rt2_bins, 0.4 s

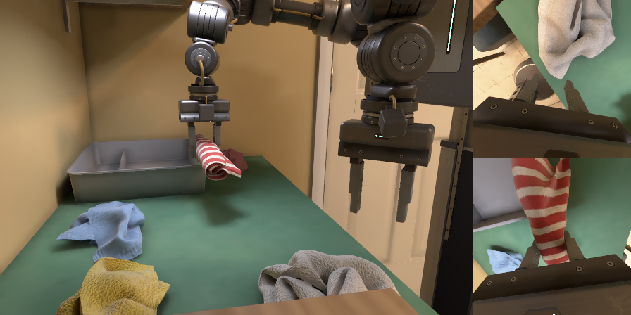R 552 -157 124, 0 0 -100, -100 -1 0, 43. L 363 229 117, -1 0 -100, 69 -72 0, 51. Base. Camera 667 625 301, -23 -94 -24, -97 24 0

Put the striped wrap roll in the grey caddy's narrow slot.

0 124 115 128 128 128 123 161 133 119 128 128 128 122 137 128 128 130
